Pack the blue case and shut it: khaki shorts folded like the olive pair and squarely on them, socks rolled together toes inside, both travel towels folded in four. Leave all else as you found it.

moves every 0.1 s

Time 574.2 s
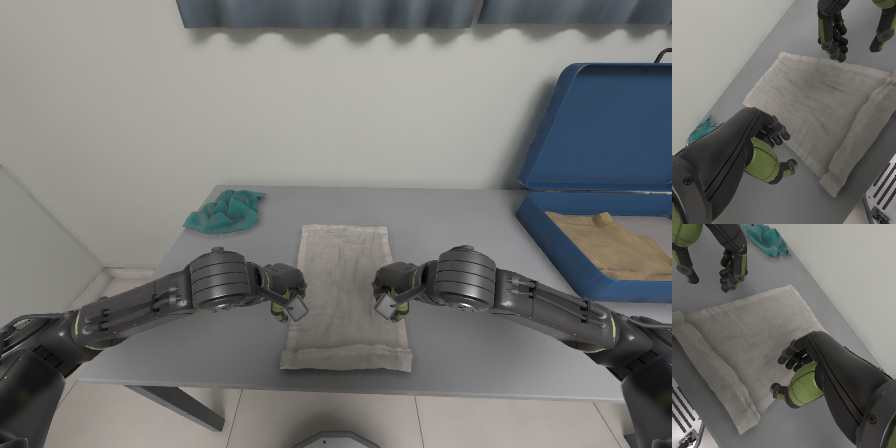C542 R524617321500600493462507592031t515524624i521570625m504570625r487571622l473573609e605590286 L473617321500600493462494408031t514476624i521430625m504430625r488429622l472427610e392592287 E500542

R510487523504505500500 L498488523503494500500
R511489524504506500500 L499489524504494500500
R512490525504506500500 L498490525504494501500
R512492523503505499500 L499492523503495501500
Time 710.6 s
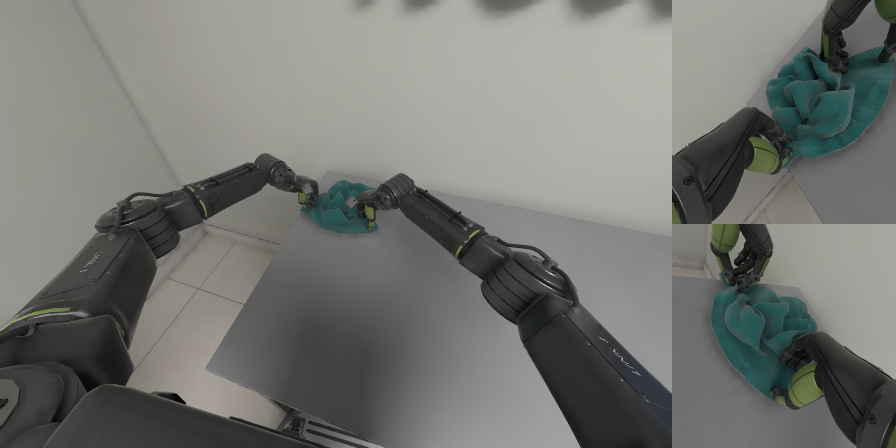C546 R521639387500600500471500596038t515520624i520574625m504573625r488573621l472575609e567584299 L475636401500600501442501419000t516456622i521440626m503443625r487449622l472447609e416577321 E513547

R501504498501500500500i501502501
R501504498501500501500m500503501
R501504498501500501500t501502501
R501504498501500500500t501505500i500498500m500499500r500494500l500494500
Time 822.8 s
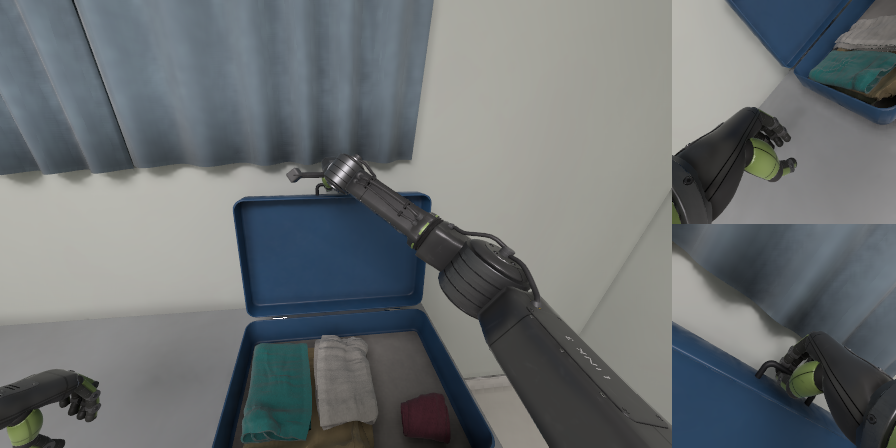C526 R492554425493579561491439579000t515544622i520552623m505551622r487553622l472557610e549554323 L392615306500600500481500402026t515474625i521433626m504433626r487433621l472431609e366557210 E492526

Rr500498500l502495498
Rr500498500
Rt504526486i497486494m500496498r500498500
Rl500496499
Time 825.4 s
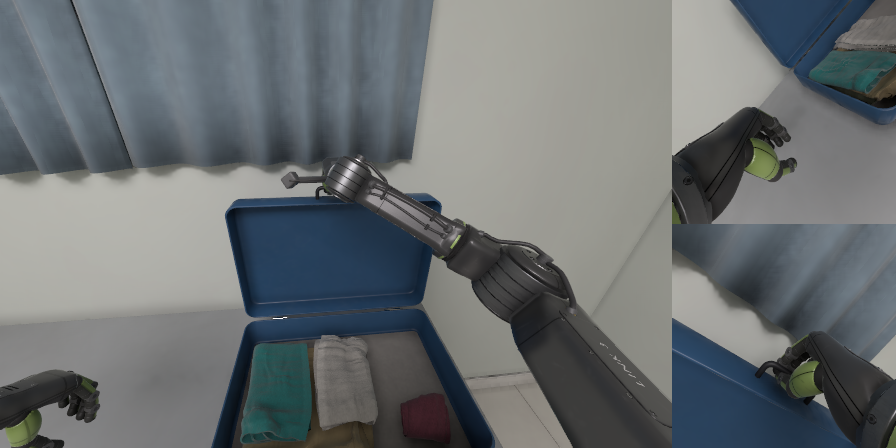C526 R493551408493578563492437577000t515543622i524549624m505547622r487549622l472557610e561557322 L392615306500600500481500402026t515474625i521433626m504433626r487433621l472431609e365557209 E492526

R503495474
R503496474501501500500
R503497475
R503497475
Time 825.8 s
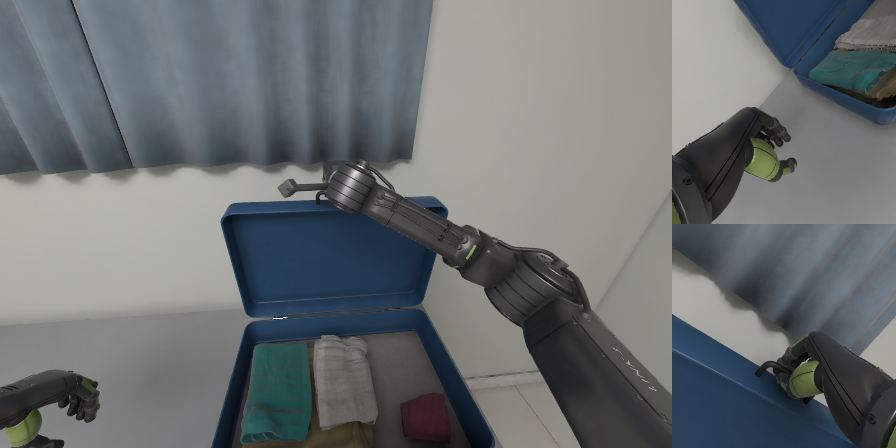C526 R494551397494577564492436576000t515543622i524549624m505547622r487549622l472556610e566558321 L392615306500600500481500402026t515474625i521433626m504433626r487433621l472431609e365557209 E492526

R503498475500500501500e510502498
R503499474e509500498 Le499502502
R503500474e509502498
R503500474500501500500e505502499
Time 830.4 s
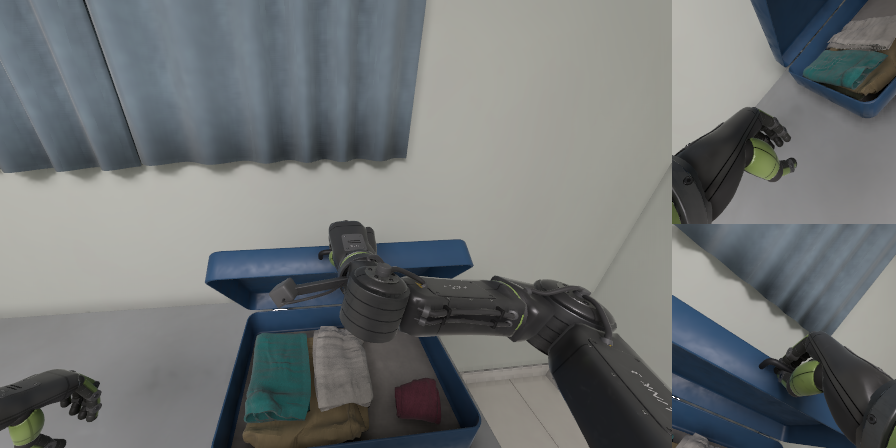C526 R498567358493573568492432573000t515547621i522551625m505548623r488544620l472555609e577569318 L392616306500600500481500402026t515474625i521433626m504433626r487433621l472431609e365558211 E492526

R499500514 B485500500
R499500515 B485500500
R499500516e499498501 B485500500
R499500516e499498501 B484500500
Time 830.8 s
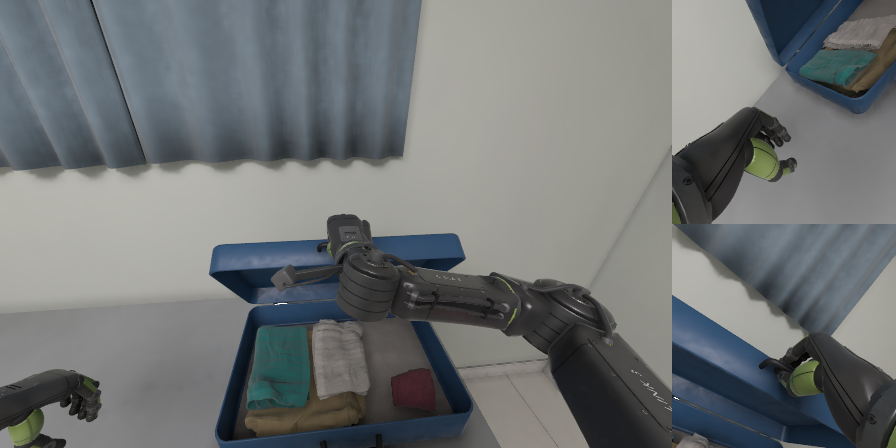C526 R497567365493573568493432573000t515547621i522551625m505548623r488544620l472555609e577568320 L392615306500600500481500402026t515474625i521433626m504433626r487433621l472431609e365558212 E492526

R499500517e498499501 B483500500
R499500517e497500501 B483500500
R499500517e497501501 B483500500
R498500517e495500502 B483500500
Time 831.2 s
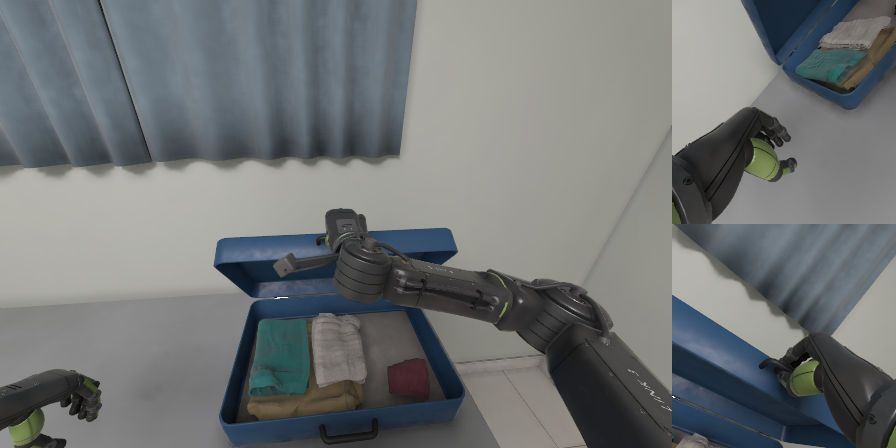C526 R496567372493573568492432573000t515547621i522551625m505548623r488544620l472555609e576569319 L392616307500600500481500402026t515474625i521433626m504433626r487433621l472431609e365558211 E492526

R498500517e495499502 B483499500
R498500517e495499502 B483499500
R499500517e497500501 B484500500
R499500516e496501501 B484500500
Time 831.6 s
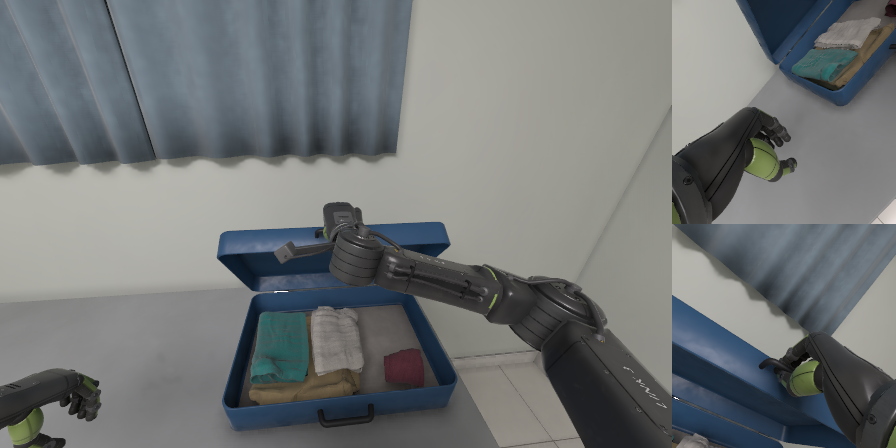C526 R495567380493573568492432573000t515547621i522551625m505548623r488544620l472555609e575568321 L392615307500600500481500402026t515474625i521433626m504433626r487433621l472431609e365558212 E492526

R499500516e494499502 B484500500
R499500515e495499502 B485500500
R499500514e494499502 B486500500
R499500514e496500501 B486500500
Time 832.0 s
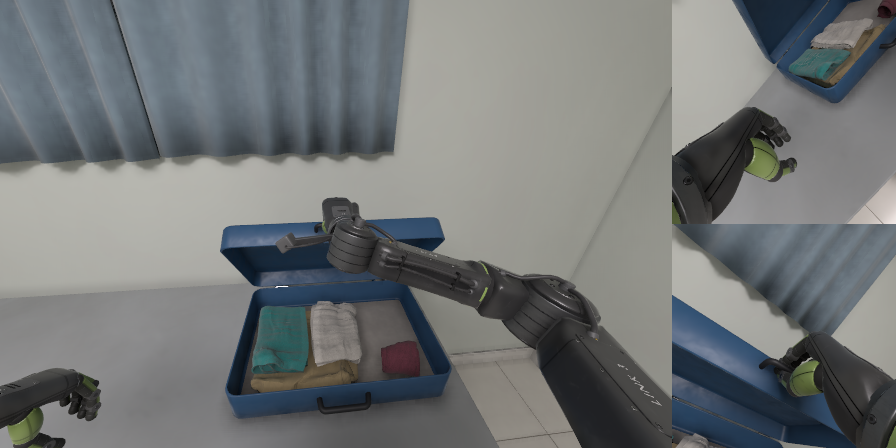C526 R494567386493573568492432573000t515547621i522551625m505548623r488544620l472555609e573567321 L392615307500600500481500402026t515474625i521433626m504433626r487433621l472431609e365558212 E492526

R499500513e496501501 B487500500
R499500512e496500501 B488500500
R500500510e496500501 B490500500
R500500509e497499501 B491500500
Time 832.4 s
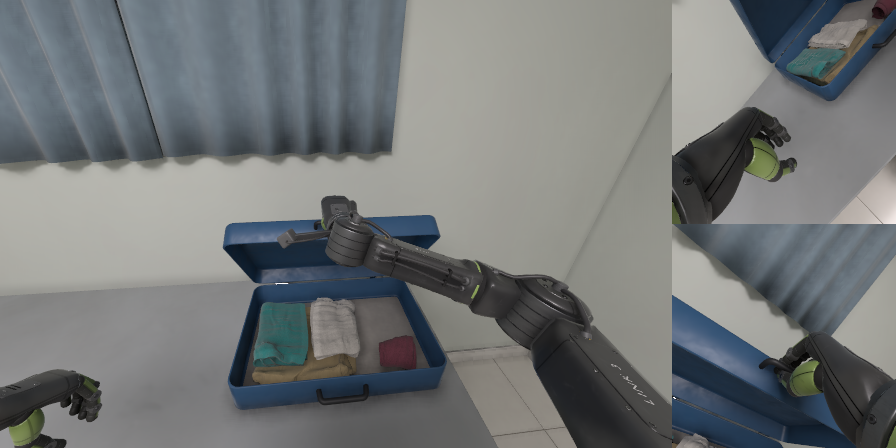C526 R493567391493573568492432573000t515547621i522551625m505548623r488544620l472555609e571568321 L392616307500600500481500402026t515474625i521433626m504433626r487433621l472431609e365558211 E492526

R500500509e497499501 B491500500
R500500507e496500501 B492500500
R500500506e496500501 B494500500
R500499505e496500501 B496500500
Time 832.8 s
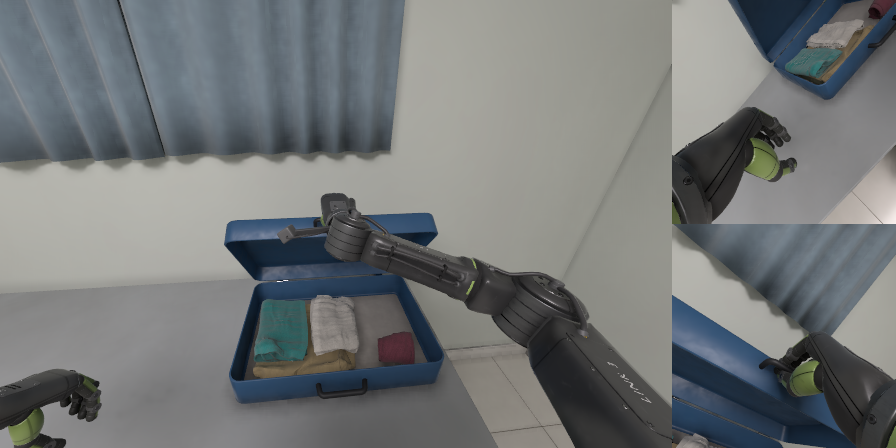C526 R493567394493573568492432573000t515547621i522551625m505548623r488544620l472555609e570567321 L392615307500600500481500402026t515474625i521433626m504433626r487433621l472431609e365558211 E492526

R500499504e496500501 B496500500
Re499499500
hold
hold
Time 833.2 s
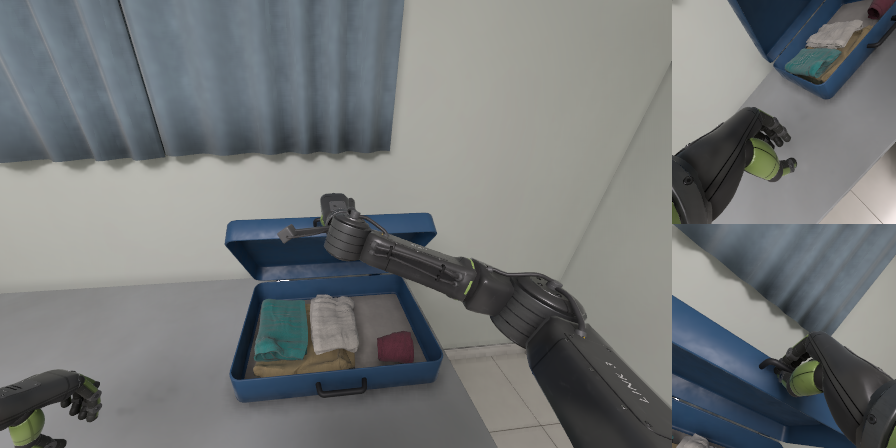C526 R492568395493573568492432573000t515547621i522550625m505548623r488544620l472555609e569568321 L392616307500600500481500402026t515474625i521433626m504433626r487433621l472431609e365558211 E492526

hold
hold
R501497498500500500500 E500501
E501515
E502538
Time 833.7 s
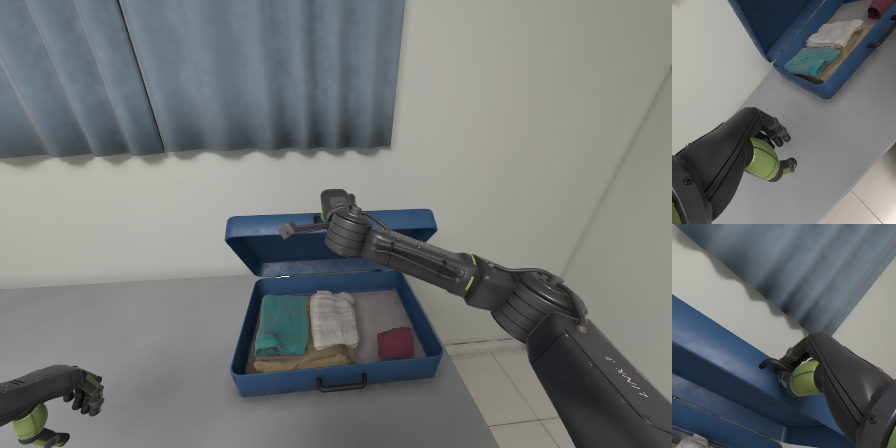C528 R493567395493573568492432573000t515547621i522551625m505548623r488544620l472555609e570567320 L392615307500600500480500402026t515474625i521433626m504433626r487433621l472431609e365557211 E492528

E504559
E504562
E503544
hold
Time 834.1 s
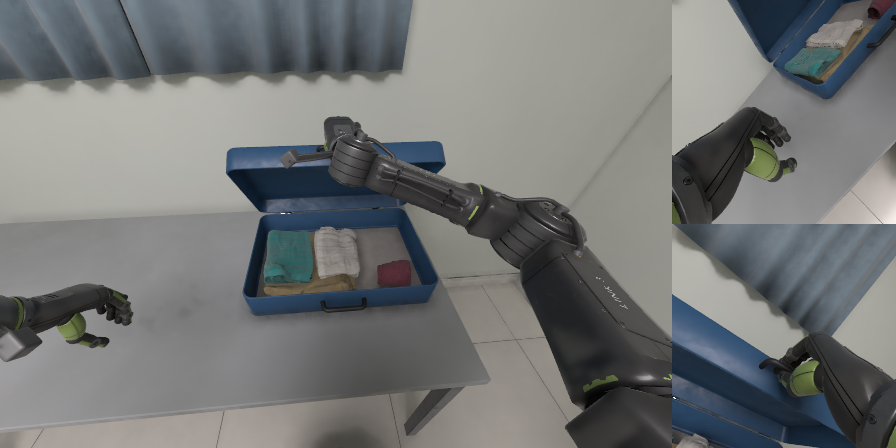C541 R495563396494573568493432573000t515547621i522550625m505548623r488544620l472555609e571563321 L393611309500600500479500402026t515474625i521433626m504433626r487433621l472431609e365553214 E493541

Rt504524486i498485492m499495498
Rm499496498
Rt504523485
Rt505523485
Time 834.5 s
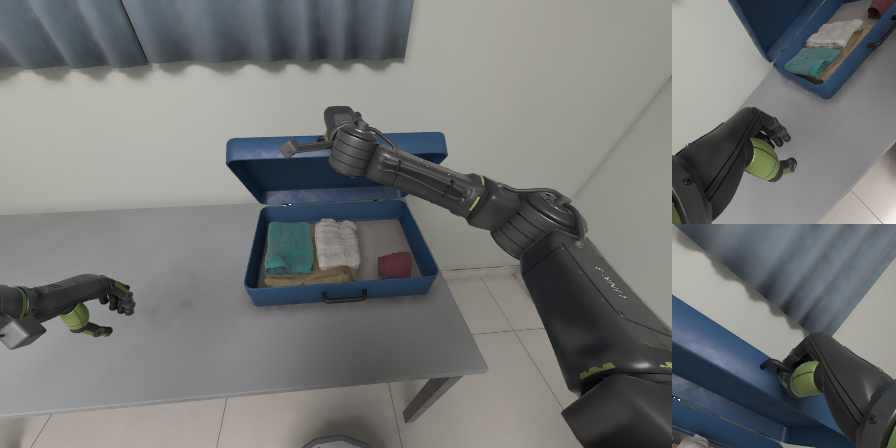C542 R495563396494573568493432573000t512546621i517552625m503548623r488544620l471555609e571563321 L393611310500600500479500402026t515474625i521433626m504433626r487433621l472431609e365553214 E493542

Rt505522485i504485493m500497498
Rt506523486i503484493m501497499
R502499494t505522487m501497499
R502501489501501500500t504521489i496491496m501496499
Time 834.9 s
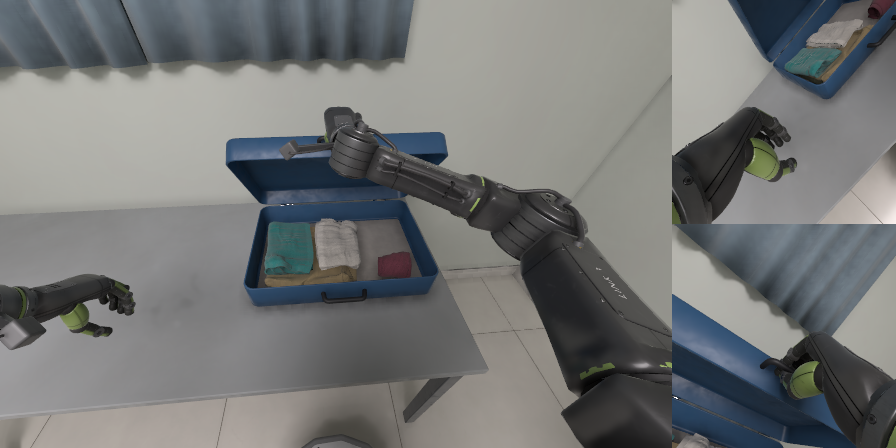C542 R495563396494573568493432573000t513548619i521548624m503548623r488544620l472555609e572563321 L393611309500600500479500402026t515474625i521433626m504433626r487433621l472431609e365553214 E493542

R504504484t506522489i499488494
R504507480501501501500m502495498
R503508479502501501500i496490495l500498499
R503508479502501501500t503523488
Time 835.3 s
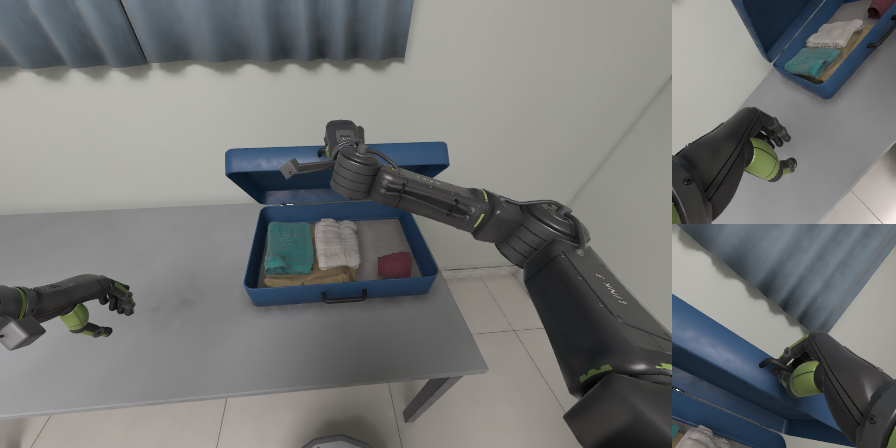C542 R496567389494572569494430572000t515548620i526546623m504547623r488544620l473555609e574566319 L393611309500600500479500402026t515474625i521433626m504433626r487433621l472431609e365553213 E493542

R502509479502500500500i494492496
R502509479502500500500i494491495m501495497e506507497
R503510479502500500500i494489495e504507497
R503511480502501501500i497486494r501497498l501497499e504509497
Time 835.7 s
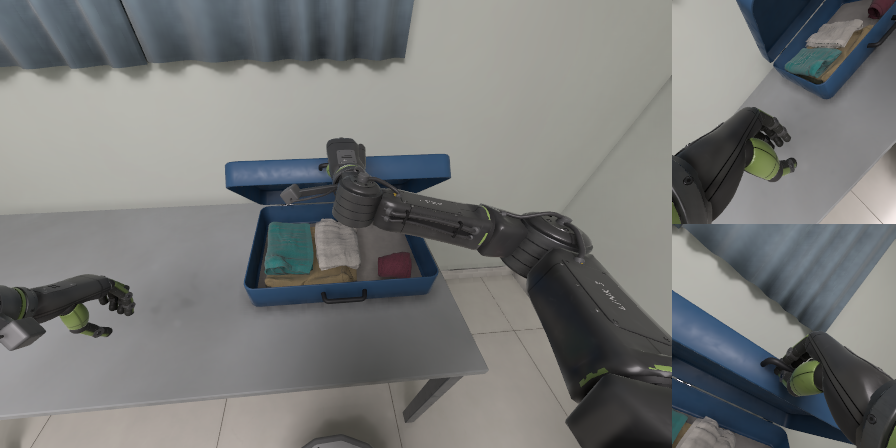C542 R496574381494569572494428569000t513549620i521549624m504549624r488545621l472557609e577571318 L393611309500600500479500402026t515474625i521433626m504433626r487433621l472431609e365553213 E493542

R504511481502501501500i498485493e503510497
R504511481502501500500t505523487e502510497
R503512481502501500500r500498499e502510497
R503513482503501500500l500497499e502509497
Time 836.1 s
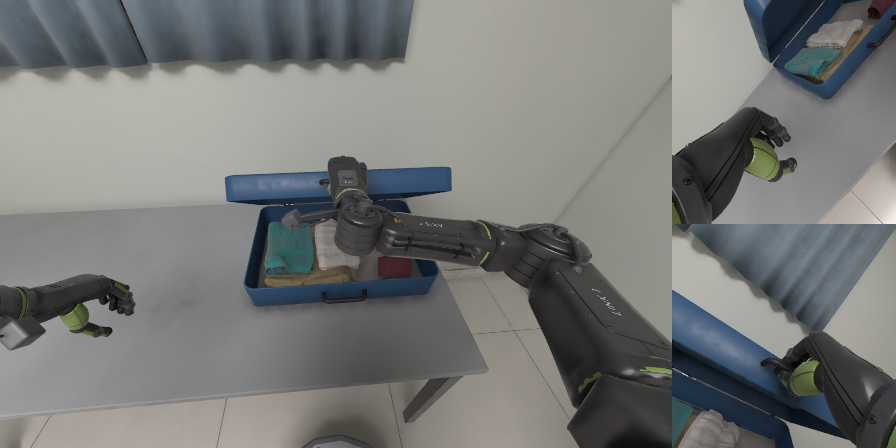C542 R497580375494567574495426567000t514548621i521549624m504549624r488545620l472557609e578575316 L393611309500600500479500402026t515474625i521433626m504433626r487433621l472431609e365553213 E493542

R503513482
R504513483502501501500t504524487
R504514483502501501500
R504515483502501500500
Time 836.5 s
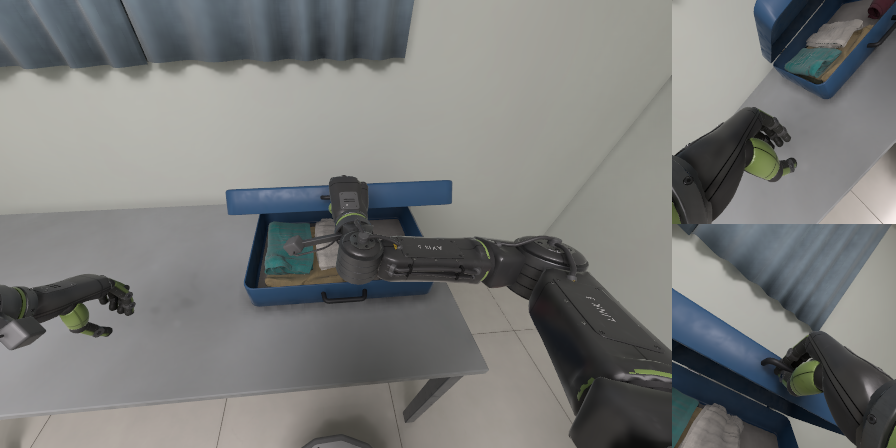C542 R498587369494564577495423564000t513548621i521549624m504549624r487545620l472557609e580580314 L393611309500600500479500402026t515474625i521433626m504433626r487433621l472431609e365553214 E493542

R504515483
R504515484502501501500t503524487
R503516485502501501500
R503516485502501500500i498486493e500510496
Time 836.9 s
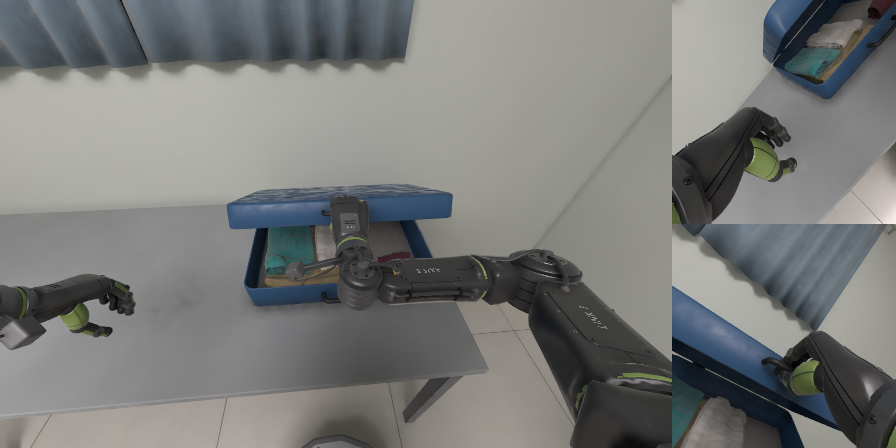C542 R498593364494562578495421562000t513549621i521549624m504549624r487545620l472557609e580585312 L393611309500600500479500402026t515474625i521433626m504433626r487433621l472431609e365553214 E493542

R503513487t503524486l500497500e500507497
R503508490501500501500e500506497
R502503493i497488494e500503499
Rl500496499
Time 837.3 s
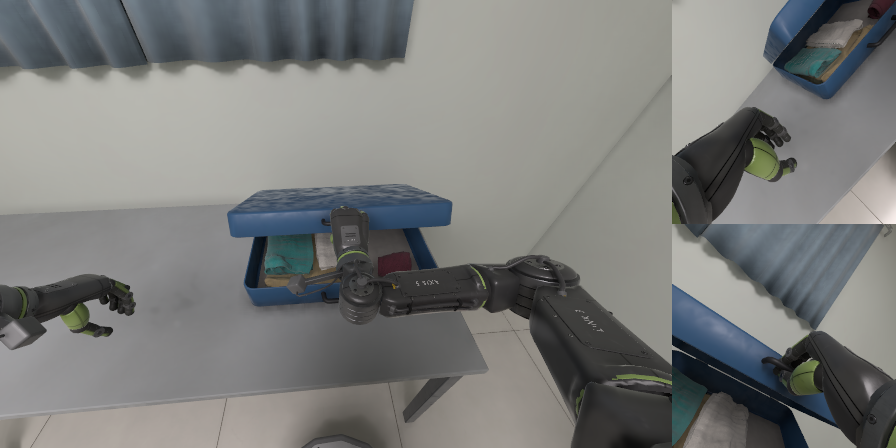C542 R498598362493560579495420560000t514549621i523548624m504549624r487545620l472557610e580587311 L393611309500600500479500402026t515474625i521433626m504433626r487433621l472431609e365553214 E493542

Rt502523486
Rl500495499
R502498496t501523486
R502501494
R502505491i497489495l501495499
R502509489501501501500
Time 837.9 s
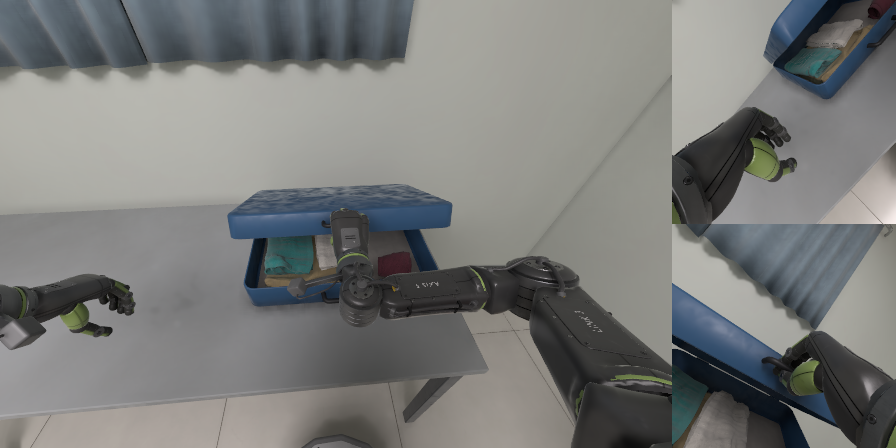C542 R498599361493561579495420560000t514549620i524548624m504549624r488545620l471556610e580588311 L393611309500600500479500402026t515474625i521433626m504433626r487433621l472431609e365553214 E493542

R502512487502500501500i496490495
R501514486502500501500t500524486i495491496l501494498
R502514486i496490495r501498500
R502514487502501501500i498487493l502494498e498509496
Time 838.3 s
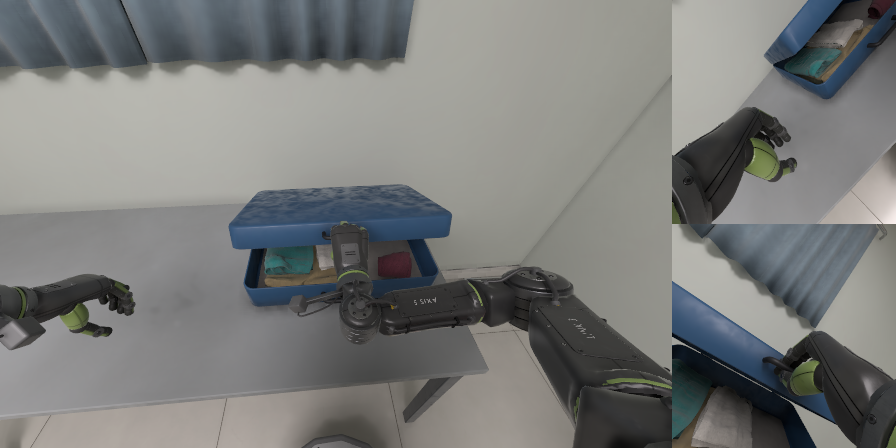C542 R498606357493558581495419558000t513549620i521549624m504549624r488545621l471556610e580593308 L393611309500600500479500402026t515474625i521433626m504433626r487433621l472431609e365553214 E493542

R502514488i498486493l503494498e497508496
R502515488502501501500e497510495
R502516488e498511494
R502516488502500502500t500523486i498488494l502495498e498511494
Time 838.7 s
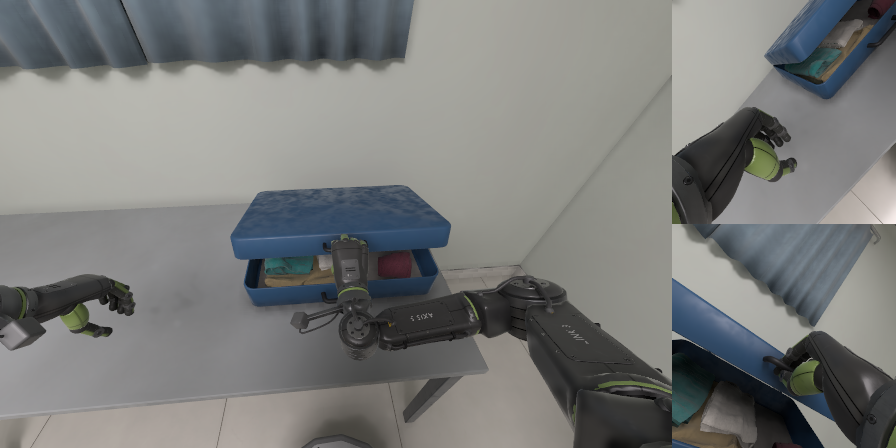C542 R499613354494556583495417556000t514549620i522548624m504549624r488545621l471556610e580596306 L393611309500600500479500402026t515474625i521433626m504433626r487433621l472431609e365553214 E493542

R502516488e497510494
R502516489502501501500e497510494
R502516489i497490495e496510494
R502517489501500501500i497490496l501496499e496510494
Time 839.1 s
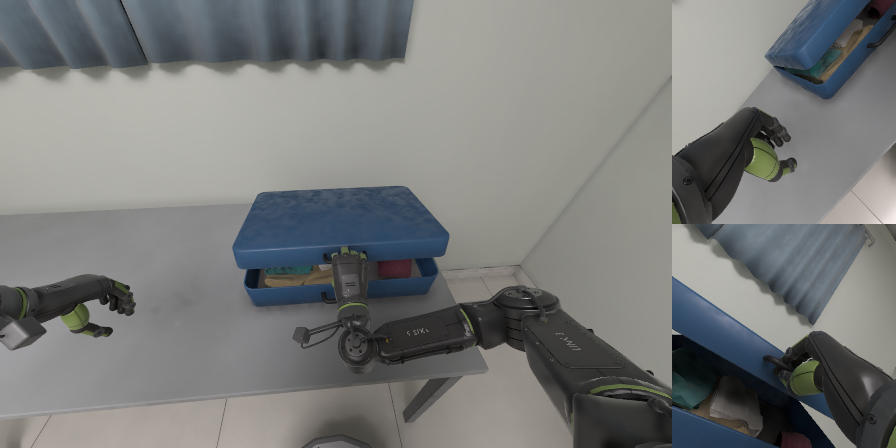C542 R499621352494553584495415553000t514549620i523548624m504549624r488545621l472556610e579600304 L393611309500600500479500402026t515474625i521433626m504433626r487433621l472431609e365553214 E493542

R502516490502500502500e496510494
R502513491i497489495e496509495
R502509492e497507496
R501504493e498504498
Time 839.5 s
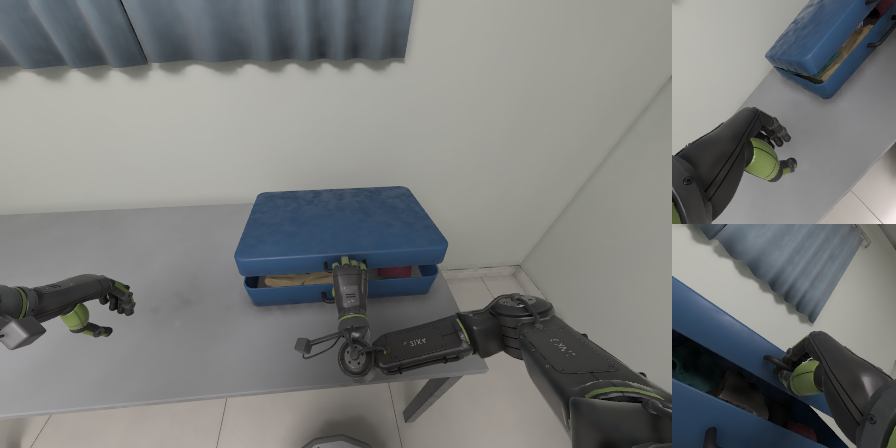C542 R499627350493551585496414551000t514549620i523549624m504549624r488545621l472556610e578603302 L393611309500600500479500402026t515474625i521433626m504433626r487433621l472431609e365553214 E493542

Re498502499
Rt499523486l502495498
hold
R502499494
R501503494500500501500l501496499
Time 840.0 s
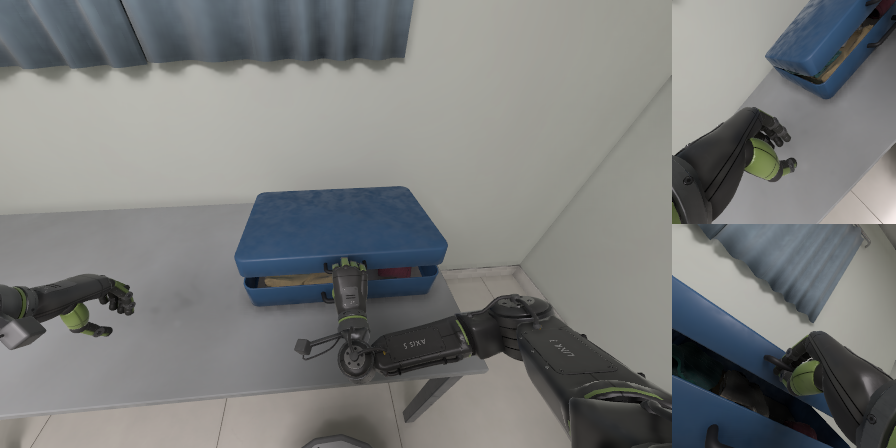C542 R499627350493552585496414551000t514549620i522549624m504550624r488545621l472556610e578603302 L393611309500600500479500402026t515474625i521433626m504433626r487433621l472431609e365553214 E493542

R501507494501500501500
R501508495t498523486
R501507495501501501500t498523487
R501505496r500498498
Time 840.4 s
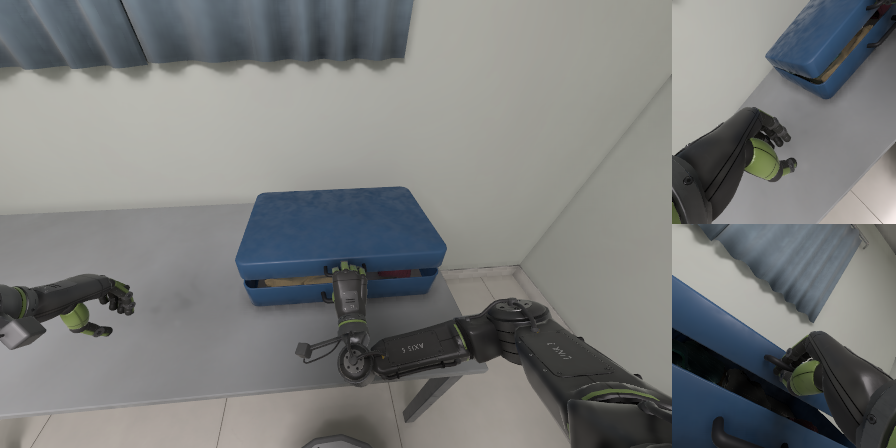C542 R499631350493550586496413550000t514549620i522549624m504550624r488545621l472556610e577605301 L393611310500600500479500402026t515474625i521433626m504433626r487433621l472431609e365553214 E493542

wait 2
Rt498523486
hold
R501500497r501499500
R501502497t497523486
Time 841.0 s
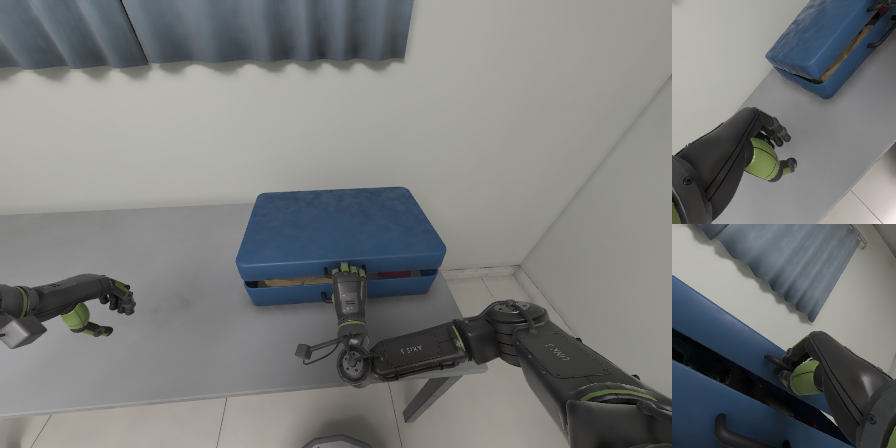C542 R499632350493550586496413550000t514550620i522549624m504550624r488545620l472556610e576605301 L393611310500600500479500402026t515474625i521433626m504433626r487433621l472431609e365553215 E493542

R501504497
R501505498500500501500
R501505498
R501505498
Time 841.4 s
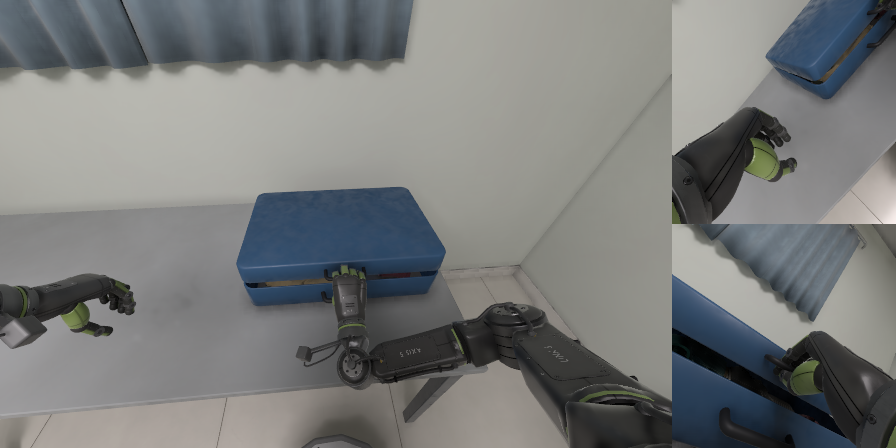C542 R499634350492550587496413549000t513550620i522549624m504550624r488545621l472556610e576606301 L393611310500600500479500402026t515474625i521433626m504433626r487433621l472431609e365553215 E493542

R501505498l502496499
R501505498
R501506499e496501501
R501506499501500501500i497490495
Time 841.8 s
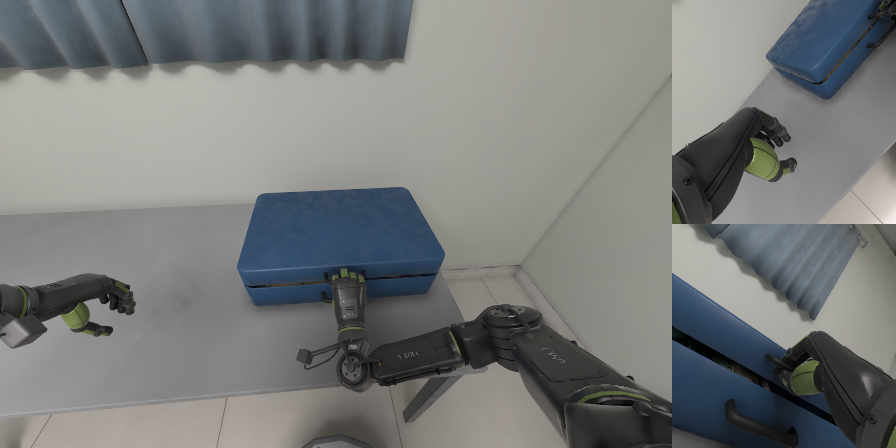C542 R499637350492549587496413549000t513550620i522549624m504550624r488545620l472556610e575607300 L393611310500600500479500402026t515474625i521433626m504433626r487433621l472431609e365553215 E493542

R501504499
R501504499i498488494
R502504499500501501500i499486493
R502505499t498523486
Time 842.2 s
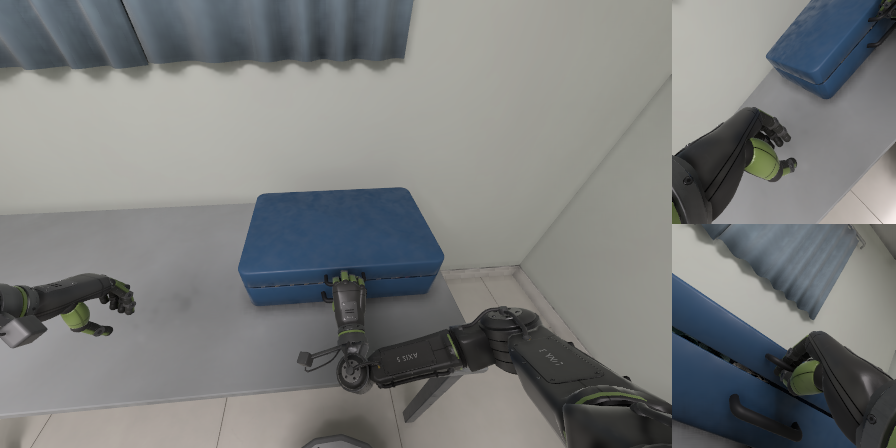C542 R499639350492549587496413548000t513550620i521548624m504551624r488545620l472556610e575608300 L393611310500600500479500402026t515474625i521433626m504433626r487433621l472431609e365553215 E493542

R501505499501501501500i498489495
R501505499i497494497l501496499
R501504499i498491496
R501506499i499487494l501495498
